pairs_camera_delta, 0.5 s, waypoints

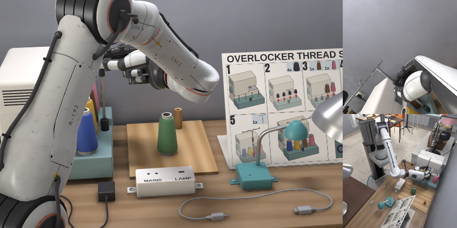R -172 -132 1444, -97 7 23, 18 -43 89, 9, tips 22 51 176, 33 81 177, 9 82 177, -14 61 80, -31 60 72. Base. Camera 746, -1 -90 -43

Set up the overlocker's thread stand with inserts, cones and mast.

position x=+0 y=+17 z=+7 rotation rx=-0.1 ry=+0.0 rz=+0.0 grip=-9 thumb thumb_x=+5 thumb_y=+33 thumb_z=-14 index index_x=-3 index_y=-18 index_z=-7 middle middle_x=-1 middle_y=-16 middle_z=-8 ring ring_x=+0 ring_y=+0 ring_z=-1 little little_x=+1 little_y=+0 little_z=+0 | base forward=+0 left=+0 turn_left=+0.0
